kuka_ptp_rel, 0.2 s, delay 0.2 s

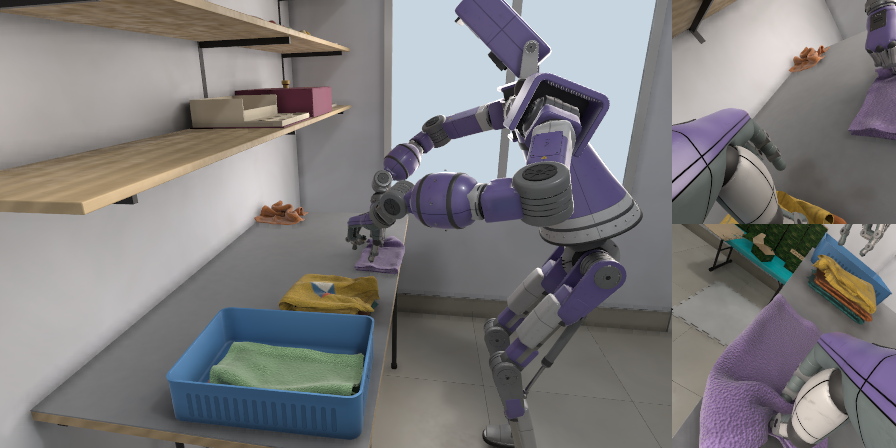R joints 97 38 -111 78 125 -37 -74, 485 -111 19, 0 0 -100, 3 100 0, 0, tips 15 37 123, 16 57 124, 7 45 63, -10 43 56. L joints 46 71 -38 107 84 -35 -20, 488 271 144, 16 -13 -98, -76 62 -21, 31, tips 15 -15 124, 15 -79 125, 7 -43 74, -10 -40 66. Torso joints 453. Base. Camera 320 1302 569, 21 -92 -32, -98 -21 -3

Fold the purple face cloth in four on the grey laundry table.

R: PTP_REL {A1 1.14, A2 0.50, A3 -0.09, A4 1.33, A5 -0.59, A6 -0.30, A7 1.42}
L: PTP_REL {A1 0.02, A2 -0.03, A3 -0.02, A4 0.00, A5 -0.05, A6 -0.02, A7 0.04}
